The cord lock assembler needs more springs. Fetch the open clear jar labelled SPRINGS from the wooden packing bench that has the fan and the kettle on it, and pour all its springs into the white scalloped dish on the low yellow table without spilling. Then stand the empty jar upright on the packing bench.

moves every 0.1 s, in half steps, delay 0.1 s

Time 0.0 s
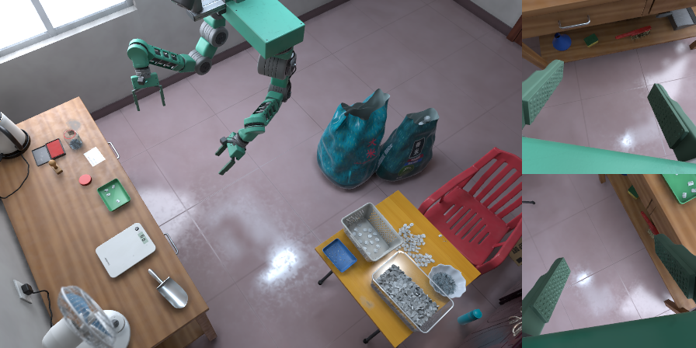C559 R382848552512582445407490465104e429857635 L461864487438574474480517596104e529853586

hold
B500500498
B500500492
B501501484
B501501476
B501502468
B501502461
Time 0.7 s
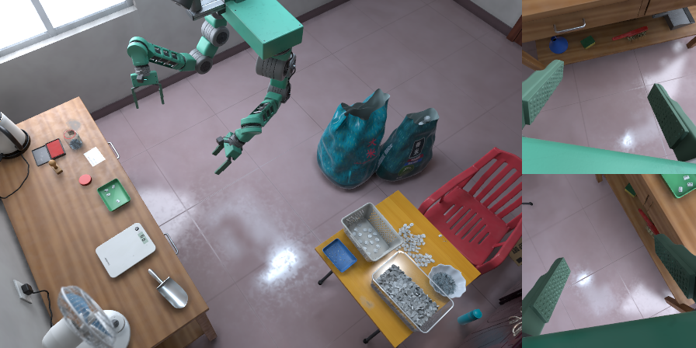C559 R380848556509582444405490469104e430857637 L456864487437574476484517597104e528853584

B502502453
B502502446
B503503440
B503503435
B503503430
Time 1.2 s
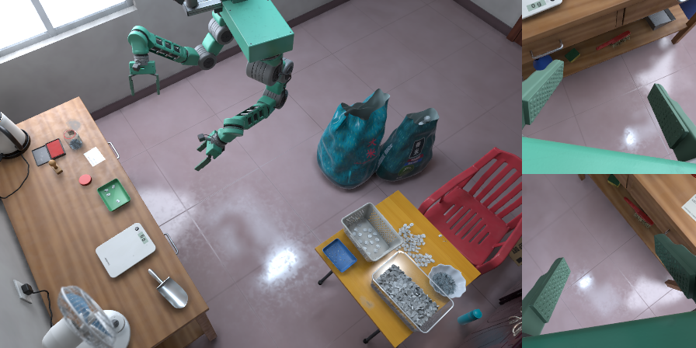C559 R372848574499582443401490486104e436857645 L435864493434574488501517599104e523853575

B503504424
B503504422
B503504418
B503504415
B503504414
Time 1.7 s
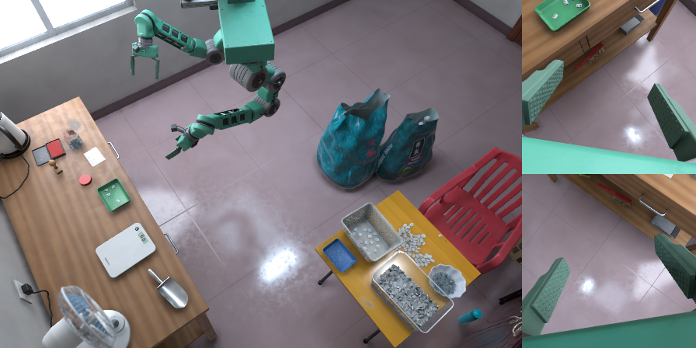C559 R367848604484582446401490514104e447857655 L405864509433574506528517595104e512853564

B503504413
B504504413
B504504414
B504504416
B503503418
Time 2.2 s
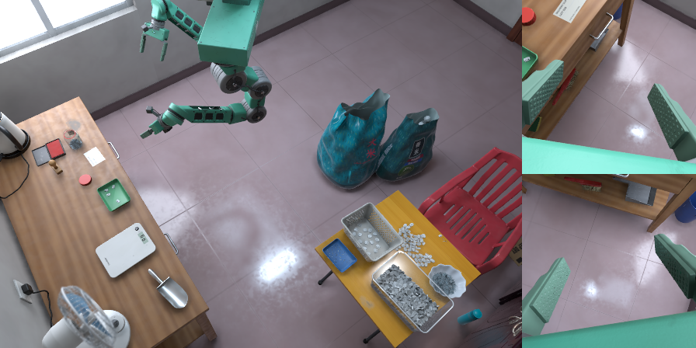C559 R371848639468582453411490544104e463857663 L378864536439574527556517581104e497853555

B503503421
B503503425
B503504429
B502503436
B502503440
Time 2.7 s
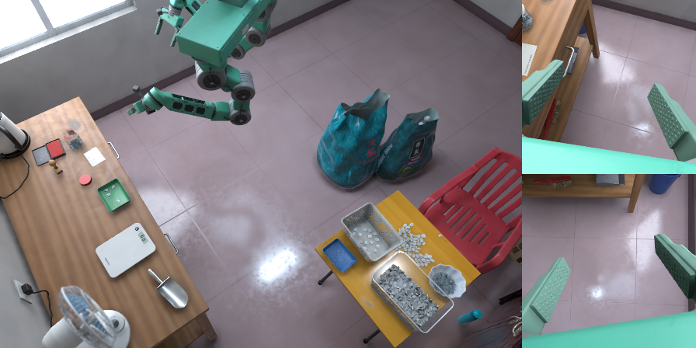C559 R384848668456582464426490567104e479857665 L362864567448574543576517563104e481853552

B502502446
B502502453
B501502461
B501502468
B501501476
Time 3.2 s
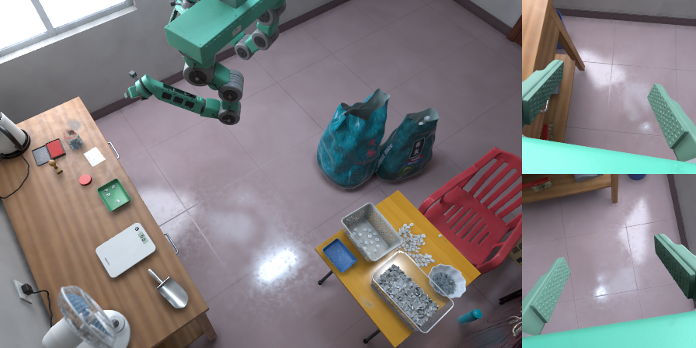C559 R396848684450582473440490580104e490857663 L356864590457574552587517547104e471853553

B501501484
B500500492
hold
hold
hold
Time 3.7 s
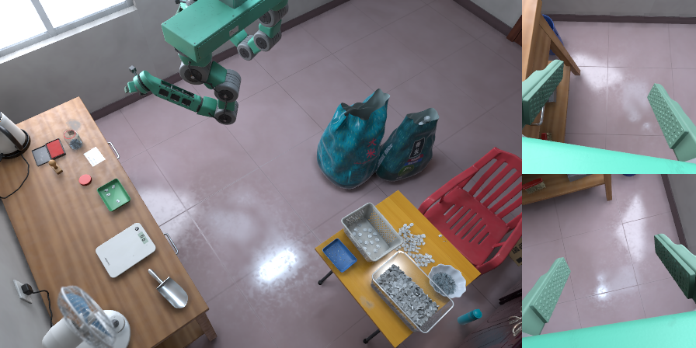C559 R401848688449582476444490583104e492857663 L355864596460574554589517543104e468853553

hold
hold
L498498503502500501500
L493496510505502504500
L489492519508502506500
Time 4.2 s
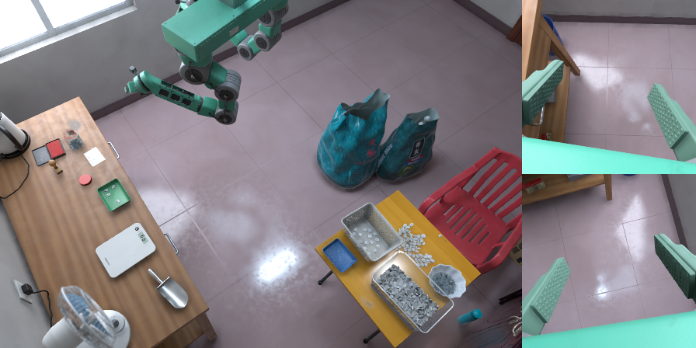C559 R401848688449582476444490583104e492857663 L355864596460574554589517543104e468853553

L483486527513504509500
L477480535519504511500
L470474542522506514500
L462468546527504517500
L455458549529504521500e486506499
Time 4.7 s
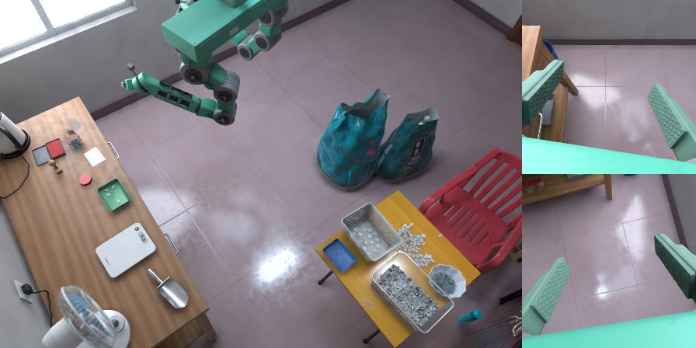C559 R401848688449582476444490583104e492857663 L350859604456562565589519542104e466854553

L453454548532502523500e487504501
L447446543535500527500e486506499
L441442537539494528500e483508500
L433434528541490529500e480510500
L428432515541486529500e477508501
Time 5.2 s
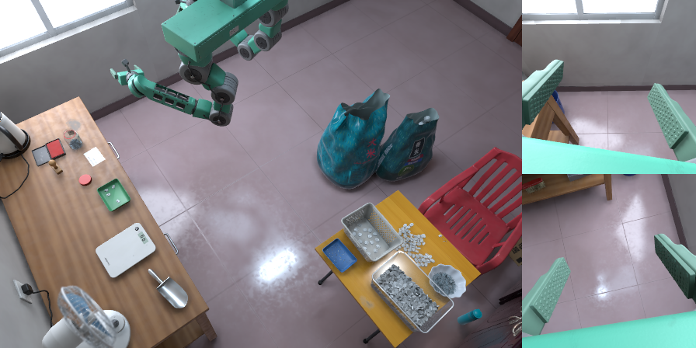C559 R401848688449582476444490583104e493857662 L337847615446531578584524549104e461856553

L421432500539480531500e474508501
L417436485539474528500e474508501
L413444470538466525500e474510501
L411456453536462521500e473510503
L410470437533456516500e473508503
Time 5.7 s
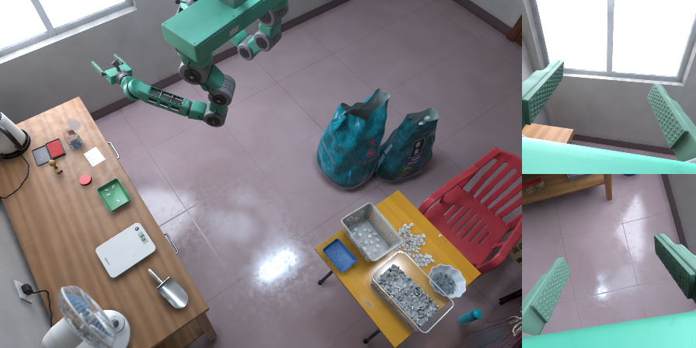C559 R401848688449582476444490583104e492857663 L318832612428493569566522571104e455858553

L410486423532452511500e470506503
L412504414529448504500e470506503
L417526406524446498500e469506505
L423542402521446491500
L433560402518446486500
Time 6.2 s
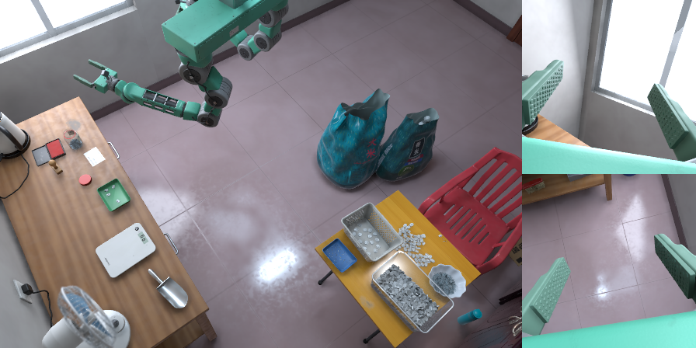C559 R401848688449582476444490583104e492857663 L297832593408476532532506595104e448860554

L441576403515448479500e471502506
L455590408512450474500e474500506
L466602417511454468500e474500506
L478606428507458466500e475502507
L487606436506462465500e475502507
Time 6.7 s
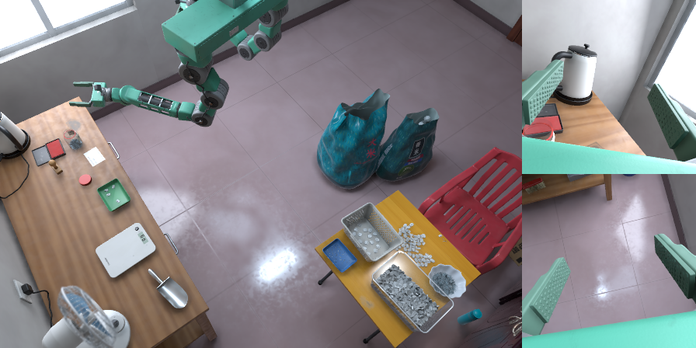C559 R401848688449582476444490583104e492857663 L285852571401494491492493599104e441861556

L496604448506468465500e476500505
L503598458506472465500e479500505
L510590465505476466500e482500504
L514582473503480468500e484500506
L514572481503484472500e486500505
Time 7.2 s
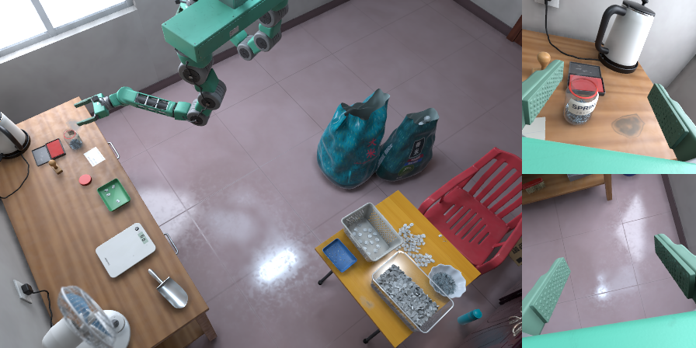C559 R401848688449582476444490583104e492857663 L285875560408522468466496594104e435861557

L514556488504488478500e488500503
L513546489503490482500e490500503
L510530493502494487500e493498503
L505518496e496498502
L501508498500498497500e497500500
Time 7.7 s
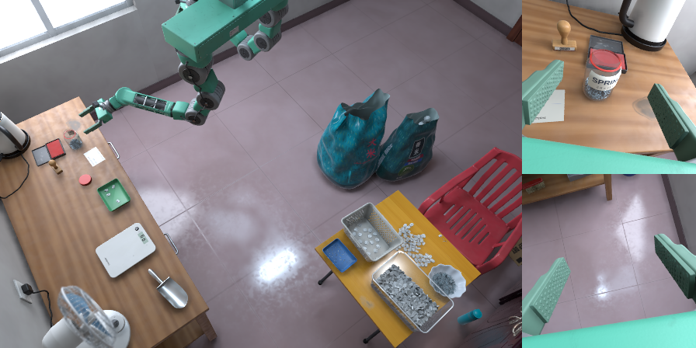C559 R401848688449582476444490583104e492857663 L288887557416537461458500591104e433861558

Le499500502
L500500500
hold
hold
L494506498499500502500
L484516491498500506500
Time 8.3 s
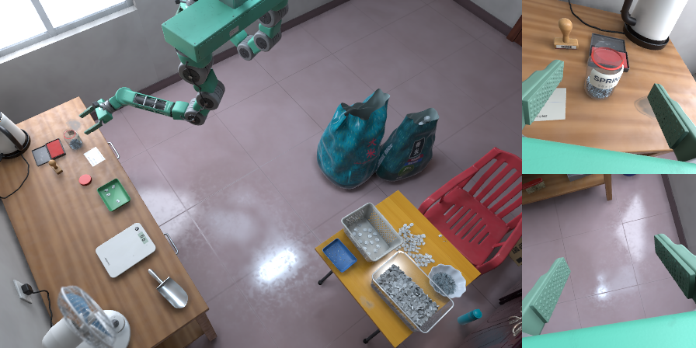C559 R401848688449582476444490583104e492857663 L288887557416537460457500590104e433861558

L468530482496500509500
L456542476494502515500
L444548472494502515500
L438548470493500513500
L433540469497500508500
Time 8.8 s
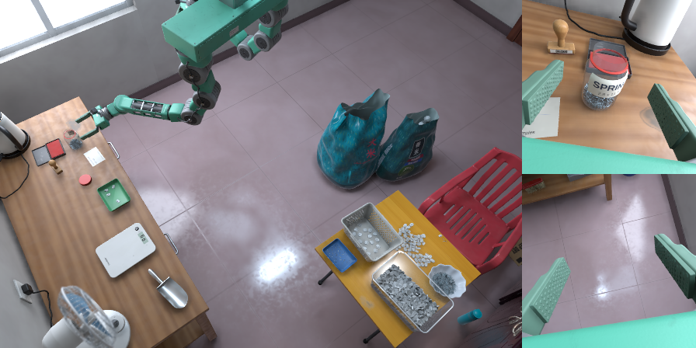C559 R401848688449582476444490583104e492857663 L280895553413529460458500591104e427862559

L435534470
L445528473
L456522478500500500478
L466518485
L472512487
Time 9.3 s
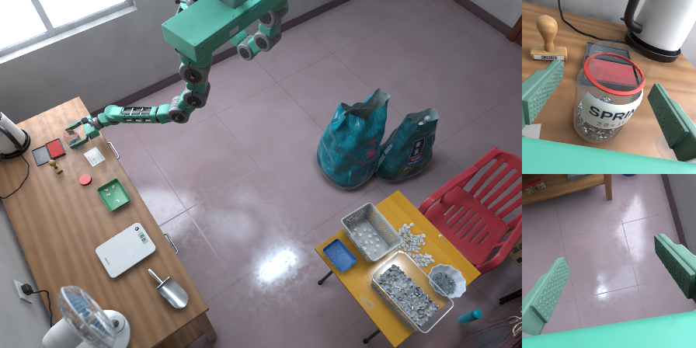C559 R401848688449582476444490583104e492857663 L266903546412525459458500591104e411859560

L480510490
hold
hold
L502500501500500500482
hold
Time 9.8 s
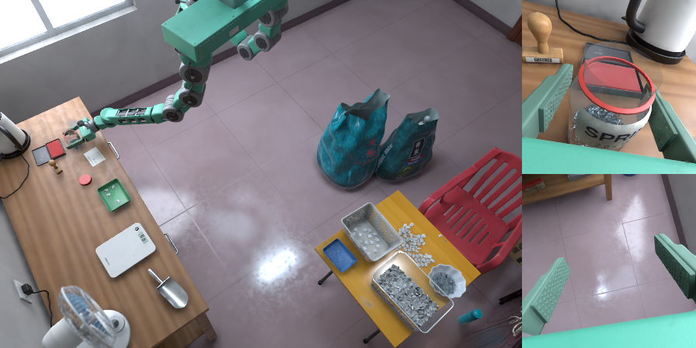C559 R401848688449582476444490583104e492857663 L262905544412525459458500591082e406858560

hold
hold
L500500500500500500494
hold
hold
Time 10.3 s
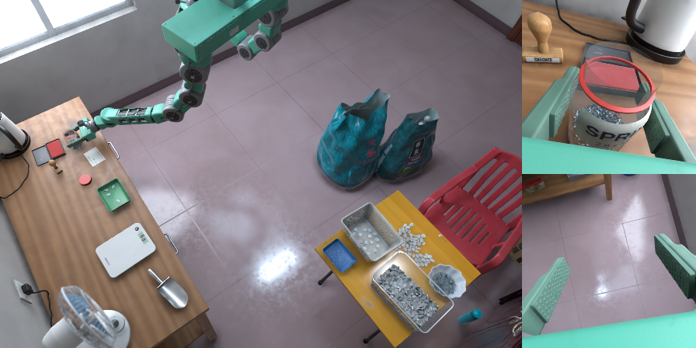C559 R401848688449582476444490583104e492857663 L262905545412525459458500591067e406858560

hold
L502482501
L504464501
L520440500
L537428500
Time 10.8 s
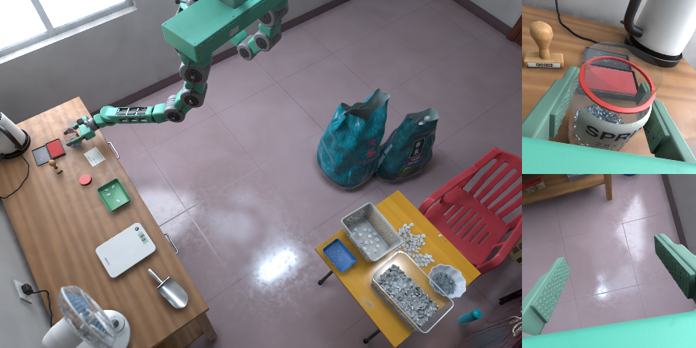C559 R401848688449582476444490583104e492857663 L263900545412525459458500591067e408858560

L562424500
L579430500501498498500
L594446499501496496500
L603462498502494494500
L608482497503494492500
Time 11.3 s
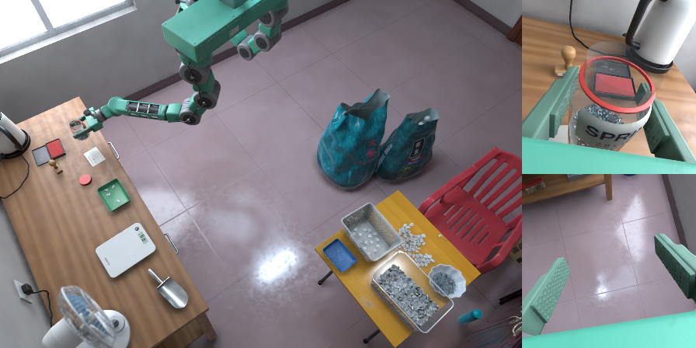C559 R401848688449583475444490583104e492857663 L280885545413527458457500590067e426861558

L613490497506492492500
L614496499505490489500
L613500497505490489500
L613500497505492489500
L613502497504492491500
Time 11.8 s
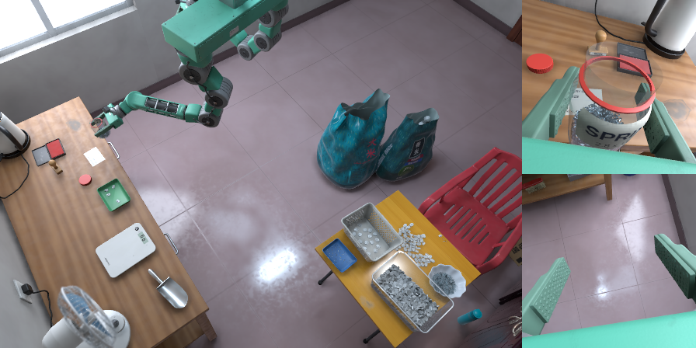C559 R401848688449583475444490583104e492857663 L307883545418536455451500587067e449860554

L606502497504492491500
L593502498504492491500
L571500497505492494500
L550502499
L526502499501496498500
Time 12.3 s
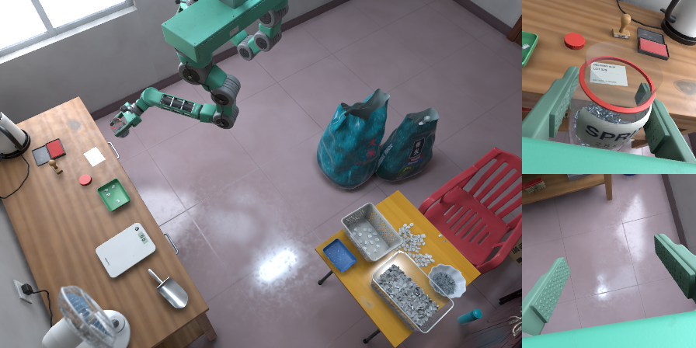C559 R401848688449583475444490583104e492857663 L329883544424543452447500585067e467855548

hold
hold
L498500499
hold
hold
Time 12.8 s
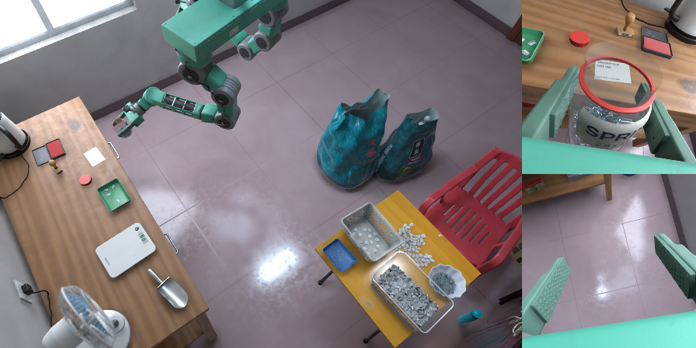C559 R401848688449582476444490583104e492857663 L331883544424544451446500584067e469854547

B499500501
B495500503
B490500507
B483500511
B478500515
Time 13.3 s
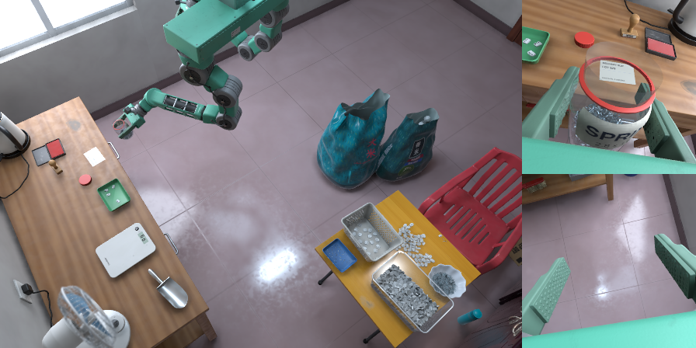C559 R401848686449582475443490582104e493857662 L333883541425544450444500583067e471854546

B472500518
B467499521
B462499524
B457499528
B453499531
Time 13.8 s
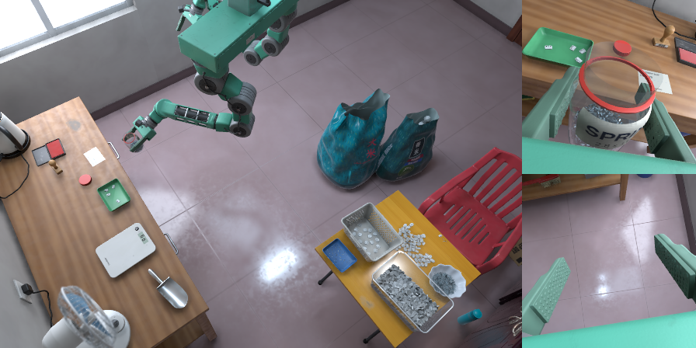C559 R408848669451583471437490577104e501857653 L351883519429544445438500579067e487854535

B448499534
B444499537
B440498540
B437498541
B434498543
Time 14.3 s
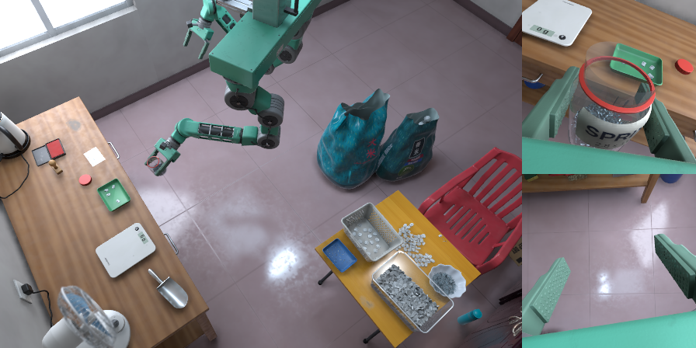C559 R422848641456583465428490568104e516857638 L386883485437544436429500570067e517854520

B432498545
B430497547
B427497548
B425497549
B424497550
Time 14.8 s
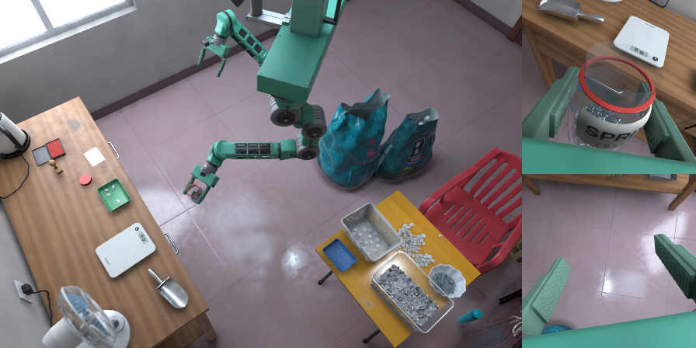C559 R446848609462583458417490555104e538857621 L436883449449544426418500557067e558854505

B424497550
B423497551
L500500503 B423497551
B424497550
B424497549
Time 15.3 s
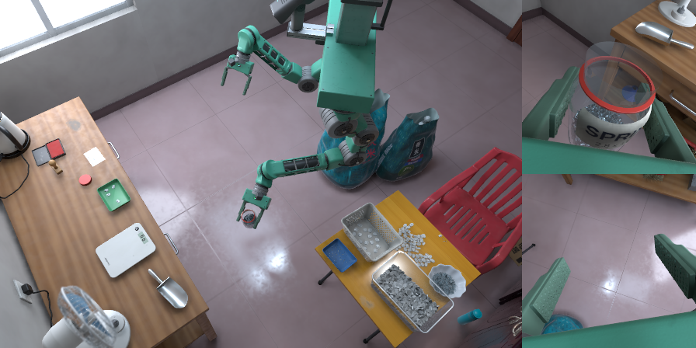C559 R478848578471583452408490539104e565857608 L498883419463544418409500541067e607854497

B426497548
B427497548
B431498546
B432498545
B435498542
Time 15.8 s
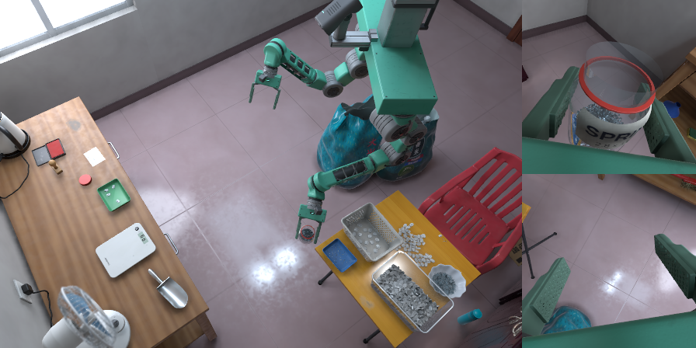C559 R512848556479583447403490522104e594857600 L559883403478544413403500524067e654854499

B438498541
B442498539
B447499535
B450499532
B455499529
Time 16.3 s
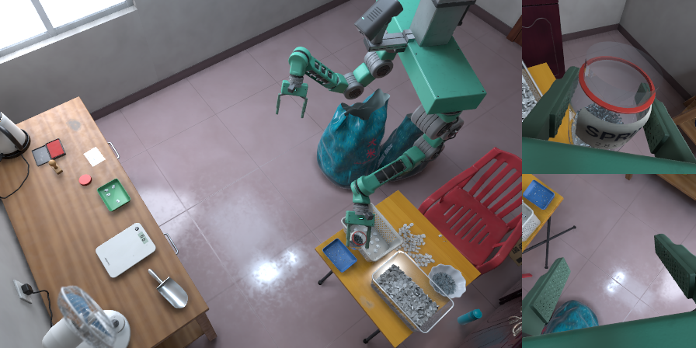C559 R542848542487583445401490509104e618857597 L611883397490544411401500511067e692854506

B460499526
B465500523
B470500520
B476500516
B481500513
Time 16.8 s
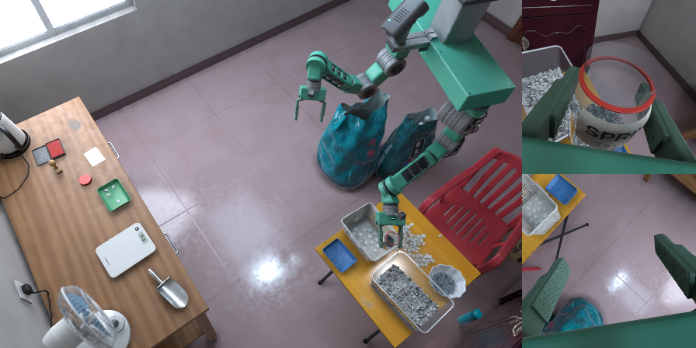C559 R562848536492583444400490500104e633857597 L643883397498544410400500502067e716854513

B487500509
B492500505
hold
hold
hold
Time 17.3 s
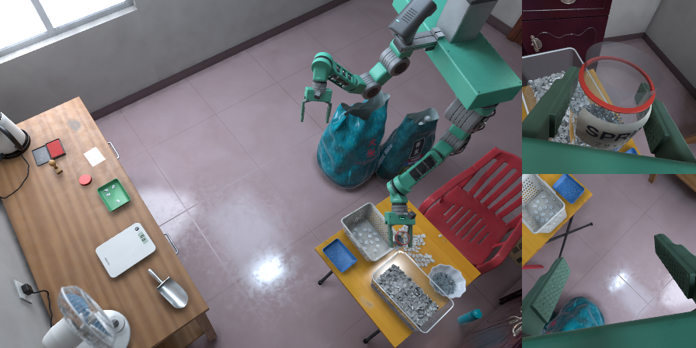C559 R567848534493583444401490498104e638857598 L651883398500544410400500500067e723854516

hold
hold
L521506498498496499500
L544512497498492496500
L578522495497486493500
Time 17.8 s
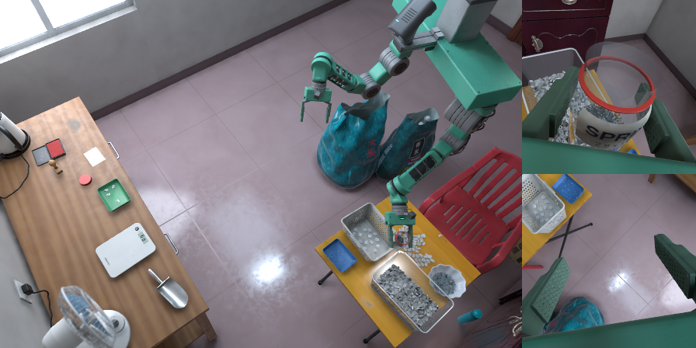C559 R567848534493582444401490498104e638857598 L653884397502543410400500498067e723854516

L601528494496482492500
L618534494494478491500
L623534493494478488500
L625534494494478488500
L623534493494478488500
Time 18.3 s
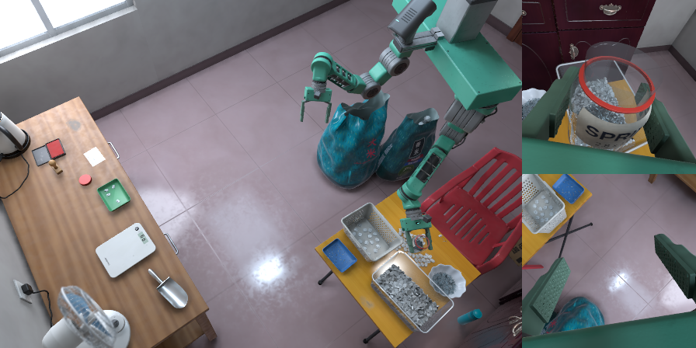C559 R567848534493582444401490498104e638857598 L678891396519539410402507483067e724851525

L625536494495476489500
L626536492495476489500
L625536494494476488500
L623538493494478488500
L620542495496480485500
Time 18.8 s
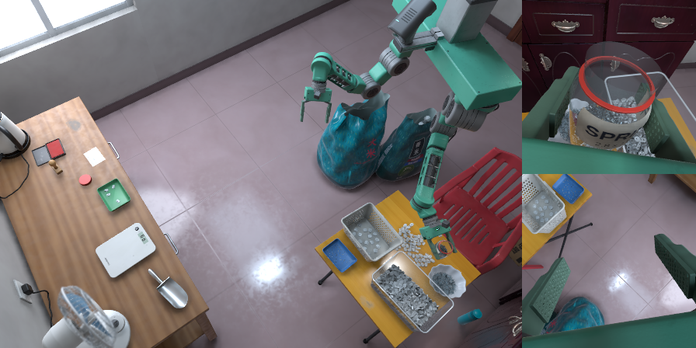C559 R567848534493582444401490498104e638857598 L708899394539532414408515464067e715851534

L618550494500482483500
L612560495505486479500
L605566494506490477500
L598578494510494473500
L590586496515498469500
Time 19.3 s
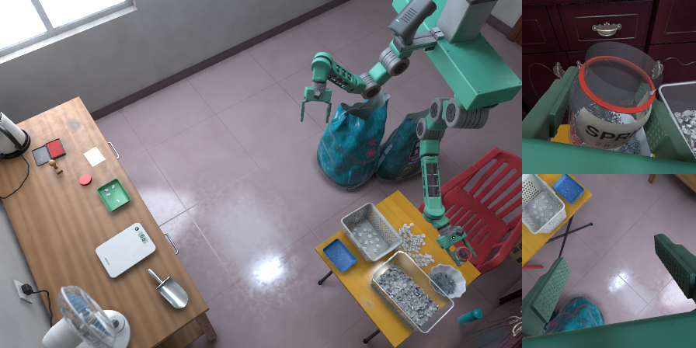C559 R567848534493582444401490498104e638857598 L735913393553527419416530455067e701856531

L575590495519502467500
L562590496521504468500
L545582496521506471500
L534570497520508475500
L524554498516506482500
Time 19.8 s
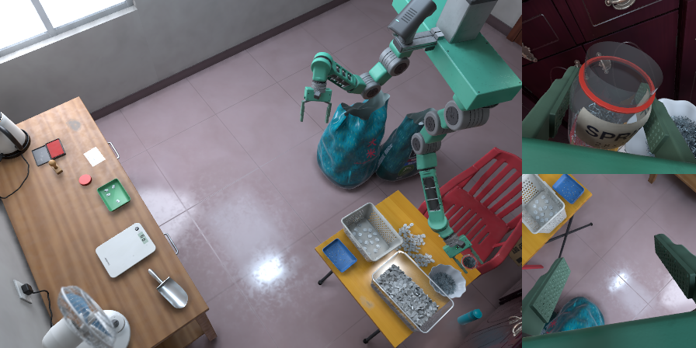C559 R567848534493582444401490498104e638857598 L751933392557524422426557463067e695863518

L518540498511504485500
L510522500506502492500
hold
hold
L500500500
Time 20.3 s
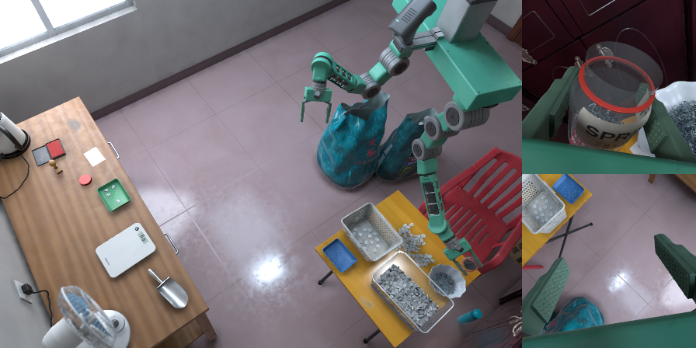C559 R567848534493582444401490498104e638857598 L754940392557525422430565469067e696865512

hold
hold
L501500498505502494500
L503504500509504487500
L505508496516508477500
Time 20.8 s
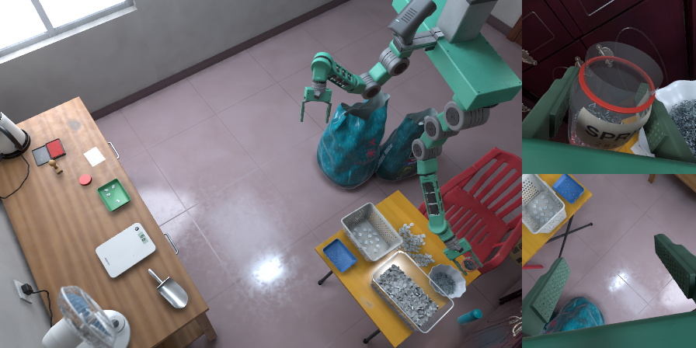C559 R567848534493582444401490498104e638857598 L754940392557525422432567471067e696865512

L507512497520508472500
L506516495523510468500
L504522495523510468500
L502526494525510466500
L500526493525510469500
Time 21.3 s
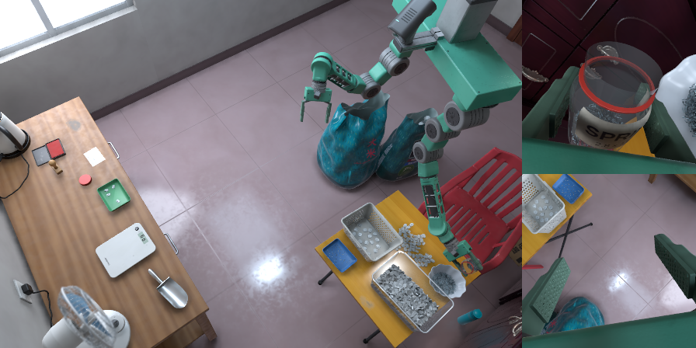C559 R567848534493582444401490498104e638857598 L755944391557524422449585489067e697866508

L499524492526510467500
L499518492526512467500
L497516490525512466500
L496514492523510468500
L494512491523510468500
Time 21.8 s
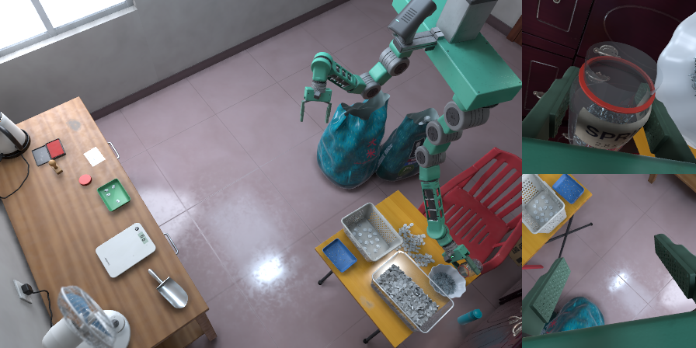C559 R567848534493582444401490498104e638857598 L755949389557525422475596512067e698867503

L494510491523510468500
L493506490525510466500
L493504490525510466500
L491502489525510469500
L491502491524510470500
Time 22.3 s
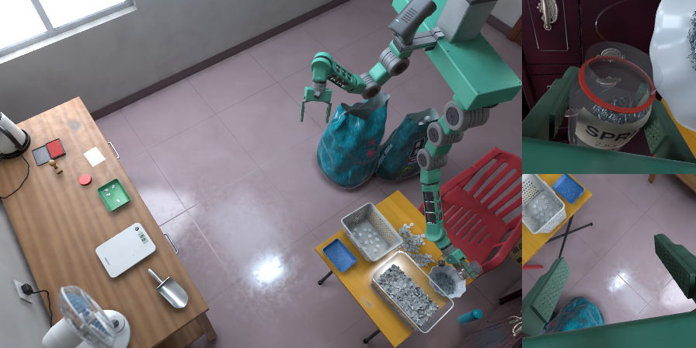C559 R567848534493582444401490498104e638857598 L753951387557524422503595532067e700867499

L491500491520510472500
L492500494518508476500
L492498494515506479500
L492498494514506481500
L492494494511506481500
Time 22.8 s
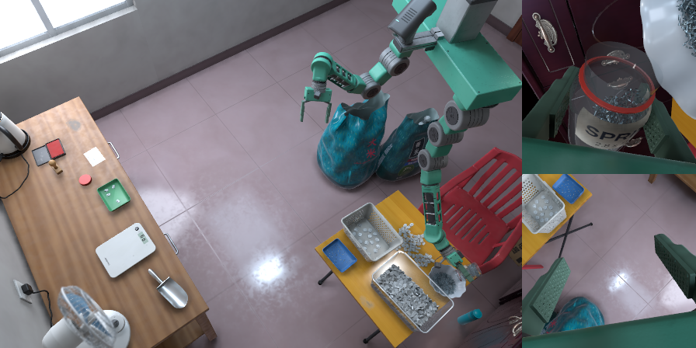C559 R567848534493582444401490498104e638857598 L751951385557525422525586545067e700867498

L492492494511506481500
L492488494510504483500
L492486494510504483500
L490486493508506481500
L489486495508506481500
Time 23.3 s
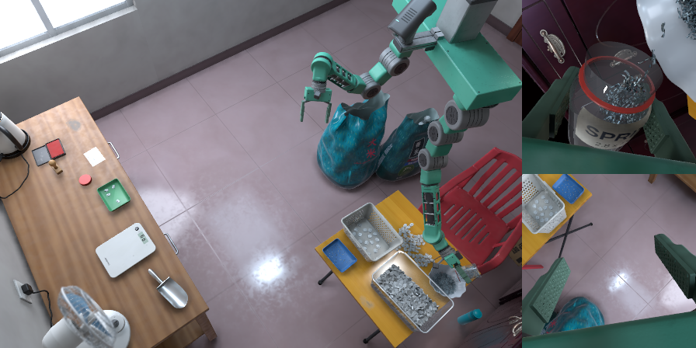C559 R567848534493582444401490498104e638857598 L749949383558523422539576551067e700866498

L489486495508504481500
L491486496508504481500
L489486495510504480500
L491488496508504481500
L491488496507504480500
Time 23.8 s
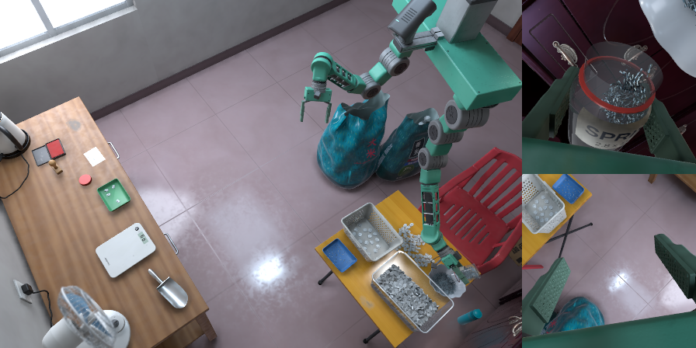C559 R567848534493582444401490498104e638857598 L746946382558520421553565555067e700866499

L490488497507504480500
L488488496510504480500
L488488496508504481500
L490490497508504481500
L490492497508504481500
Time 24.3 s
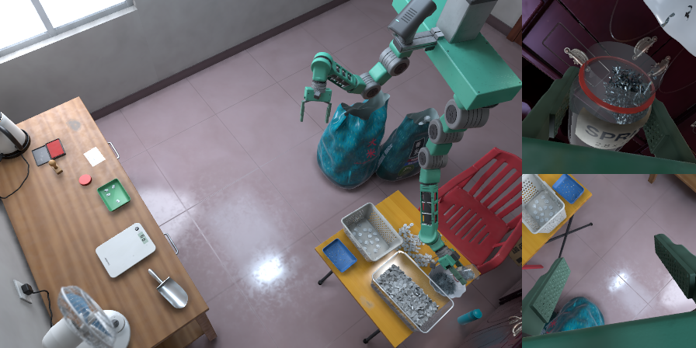C559 R567848534493582444401490498104e638857598 L744943381558516420564552557067e700866499

L490492497508502481500
L490494497510502480500
L490494497508502481500
L491494499508504481500
L491496499508504481500
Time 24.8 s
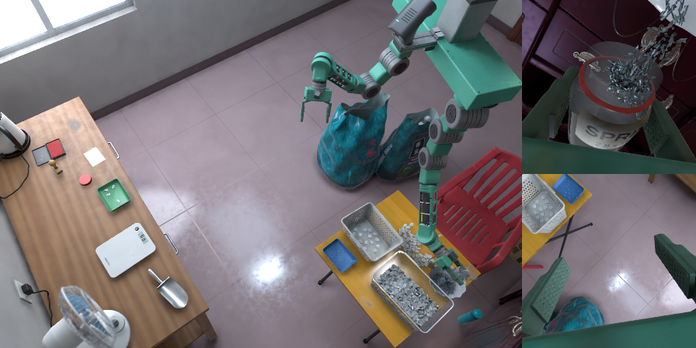C559 R567848534493582444401490498104e638857598 L741941381559513420572536559067e700866498

L493498500511502481500
L493498500511502481500
L493498500510502483500
L494502501511502485500
L496502499509502487500
